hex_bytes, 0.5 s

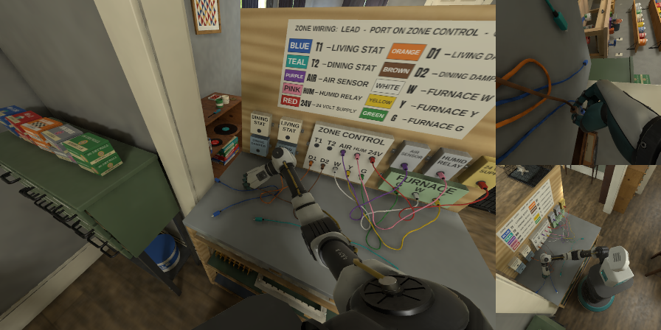R 2 589 547, -49 73 48, -70 1 -72, 0, tips 13 36 123, 19 57 126, 7 44 67, -9 40 60, -21 39 54. Base. Head -25 39. Camera 1473, 1 65 76, 100 -1 0

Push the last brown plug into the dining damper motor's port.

63F75F55195A7E69D3FFF8087F08087F981F8188008077DB7F480B7F17F880E7E1800800800800800
